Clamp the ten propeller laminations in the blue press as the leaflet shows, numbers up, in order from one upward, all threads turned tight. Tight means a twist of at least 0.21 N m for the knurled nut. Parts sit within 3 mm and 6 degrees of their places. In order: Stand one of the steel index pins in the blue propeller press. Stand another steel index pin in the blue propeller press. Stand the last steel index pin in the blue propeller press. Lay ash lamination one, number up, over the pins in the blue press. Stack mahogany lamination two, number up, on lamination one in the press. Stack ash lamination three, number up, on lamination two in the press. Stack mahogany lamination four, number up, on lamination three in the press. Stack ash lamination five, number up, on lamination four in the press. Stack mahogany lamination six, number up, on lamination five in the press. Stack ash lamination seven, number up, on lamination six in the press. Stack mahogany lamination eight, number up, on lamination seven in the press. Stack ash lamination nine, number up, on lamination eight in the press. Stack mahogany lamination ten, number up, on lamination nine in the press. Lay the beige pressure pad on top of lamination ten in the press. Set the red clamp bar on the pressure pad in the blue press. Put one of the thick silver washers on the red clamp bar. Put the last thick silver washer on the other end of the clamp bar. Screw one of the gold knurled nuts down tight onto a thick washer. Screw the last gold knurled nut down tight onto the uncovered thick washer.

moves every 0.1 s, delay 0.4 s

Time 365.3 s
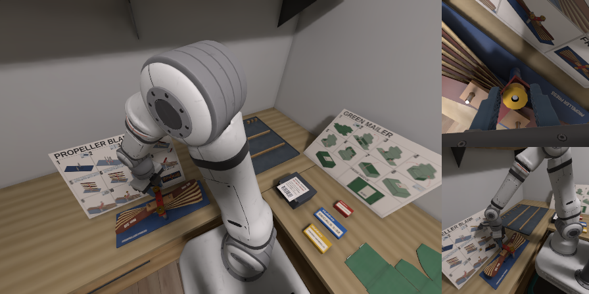C545 R437641330498600500504500600036e497519295

R500500500501438500500
R500500500501438500464
R500500500501453500500
R501499500500476500500
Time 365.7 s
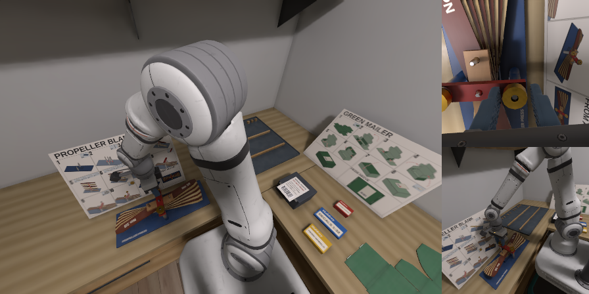C545 R437641330498600501435498576036e497519295

hold
hold
hold
R500500500500522500493
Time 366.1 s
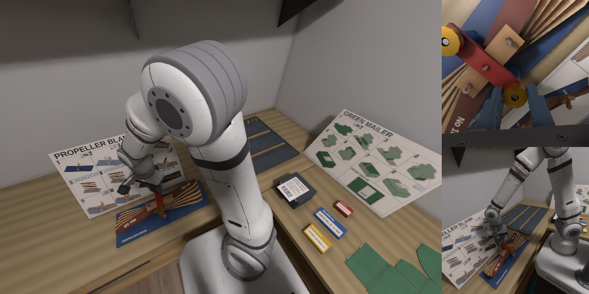C545 R437641330498600500403498522027e497519295

R500500500500545500500
R500500500499557500500
R500500500499558500500
R500500500499558500500
R500500500499558500500
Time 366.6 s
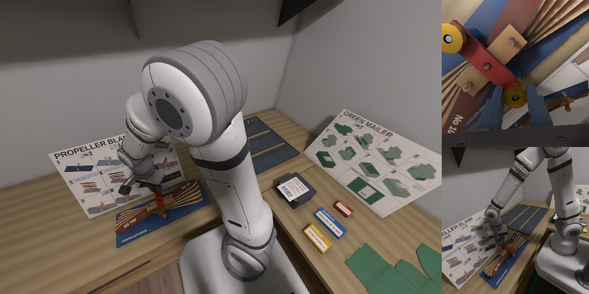C545 R437641330498600501408498539026e497519295

R500500500499558500500
R499500500499558501500
R499500501498558501500
R499500501498558501500
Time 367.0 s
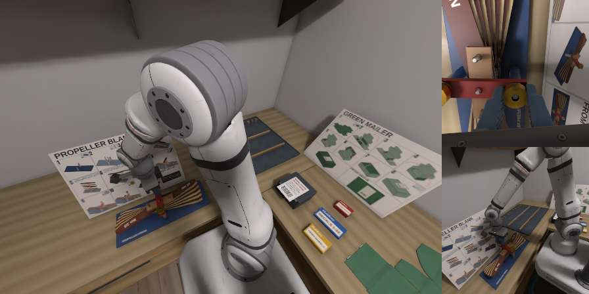C545 R437641330499600501464498593026e497519295

R499500501499558501500
R500500501499558501500
R500500501499558501500
R500500501499558501500
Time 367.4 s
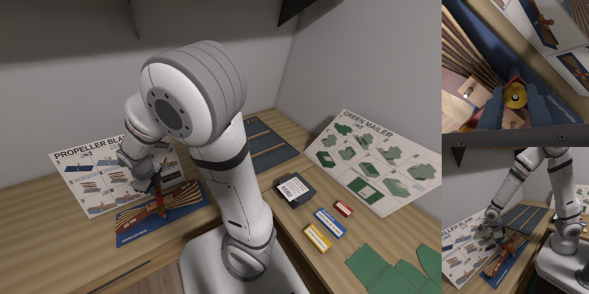C545 R437641330499600501551500586026e497519295

R500500501499558501500
R500500501499558501500
R500500501499558501500
R500500501499558501500
